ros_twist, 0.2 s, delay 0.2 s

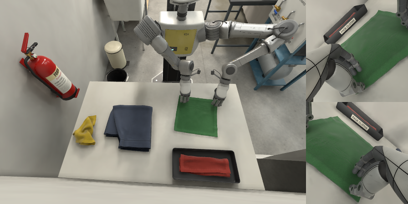R 509 49 29, 3 0 -100, 100 -2 3, 28, tips 15 29 134, 25 72 135, 7 73 135, -11 73 131. L 528 250 29, 3 -1 -100, -97 23 -3, 27, tips 15 -29 134, 25 -73 135, 6 -72 136, -12 -74 131. Base. Camera 1043 -111 919, -48 -6 -87, -6 100 -4

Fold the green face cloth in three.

right_twist: {linear: {x: -0.001, y: -0.002, z: -0.022}, angular: {x: 0.00, y: 0.00, z: 0.00}}
right_gripper: {position: 0.028}
right_thumb: {thumb_x: 0.000, thumb_y: 0.000, thumb_z: 0.000}
right_index: {index_x: 0.000, index_y: 0.000, index_z: 0.000}
right_middle: {middle_x: 0.000, middle_y: 0.000, middle_z: 0.000}
right_ring: {ring_x: 0.000, ring_y: 0.000, ring_z: 0.000}
left_twist: {linear: {x: 0.003, y: 0.001, z: -0.023}, angular: {x: 0.00, y: 0.00, z: 0.00}}
left_gripper: {position: 0.027}
left_thumb: {thumb_x: 0.000, thumb_y: 0.000, thumb_z: 0.000}
left_index: {index_x: 0.000, index_y: 0.000, index_z: 0.000}
left_middle: {middle_x: 0.000, middle_y: 0.000, middle_z: 0.000}
left_ring: {ring_x: 0.000, ring_y: 0.000, ring_z: 0.000}
cmd_vel: {linear: {x: 0.000, y: 0.000}, angular: {z: 0.00}}
